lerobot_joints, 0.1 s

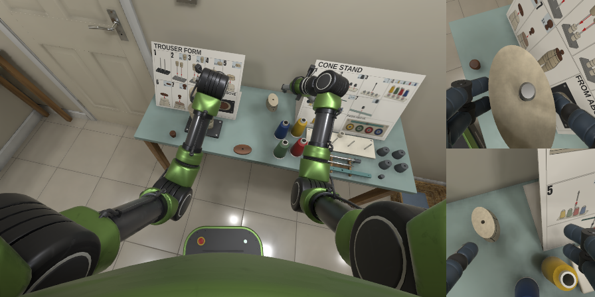R joints 13 20 98 34 -82 95, 688 -310 946, 48 -21 -85, -39 -92 0, 91, tips 0 -55 145, 12 54 147, -12 53 147. L joints -24 20 106 -14 -78 150, 638 81 994, 34 43 -84, 78 -62 0, 59, tips 0 39 145, 12 -39 146, -12 -37 146. Torso joints 609. Base. Camera 98 -1 1595, 46 0 -89, 1 -100 0
{"right_j1.pos": 12.8, "right_j2.pos": 19.6, "right_j3.pos": 98.5, "right_j4.pos": 34.3, "right_j5.pos": -81.6, "right_j6.pos": 94.8, "right_grip.pos": 72, "right_thumb_x.pos": 0.0, "right_thumb_y.pos": -54.9, "right_thumb_z.pos": 145.1, "right_index_x.pos": 11.5, "right_index_y.pos": 53.6, "right_index_z.pos": 146.7, "right_middle_x.pos": -11.5, "right_middle_y.pos": 53.3, "right_middle_z.pos": 146.6, "left_j1.pos": -24.1, "left_j2.pos": 20.3, "left_j3.pos": 105.8, "left_j4.pos": -14.3, "left_j5.pos": -78.0, "left_j6.pos": 149.9, "left_grip.pos": 47, "left_thumb_x.pos": 0.0, "left_thumb_y.pos": 38.7, "left_thumb_z.pos": 144.9, "left_index_x.pos": 11.5, "left_index_y.pos": -39.0, "left_index_z.pos": 146.0, "left_middle_x.pos": -11.5, "left_middle_y.pos": -36.7, "left_middle_z.pos": 146.3, "t1.pos": 608.9, "forward.pos": 0.0, "left.pos": 0.0, "turn_left.pos": 0.0}

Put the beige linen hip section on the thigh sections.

{"right_j1.pos": 12.8, "right_j2.pos": 19.6, "right_j3.pos": 98.6, "right_j4.pos": 34.3, "right_j5.pos": -81.6, "right_j6.pos": 94.9, "right_grip.pos": 73, "right_thumb_x.pos": 0.0, "right_thumb_y.pos": -55.1, "right_thumb_z.pos": 145.1, "right_index_x.pos": 11.5, "right_index_y.pos": 54.0, "right_index_z.pos": 146.7, "right_middle_x.pos": -11.5, "right_middle_y.pos": 53.7, "right_middle_z.pos": 146.5, "left_j1.pos": -24.0, "left_j2.pos": 20.6, "left_j3.pos": 102.8, "left_j4.pos": -19.4, "left_j5.pos": -76.8, "left_j6.pos": 155.6, "left_grip.pos": 36, "left_thumb_x.pos": 0.0, "left_thumb_y.pos": 30.6, "left_thumb_z.pos": 143.9, "left_index_x.pos": 11.5, "left_index_y.pos": -31.5, "left_index_z.pos": 145.2, "left_middle_x.pos": -11.5, "left_middle_y.pos": -31.1, "left_middle_z.pos": 145.6, "t1.pos": 608.9, "forward.pos": 0.0, "left.pos": 0.0, "turn_left.pos": 0.0}
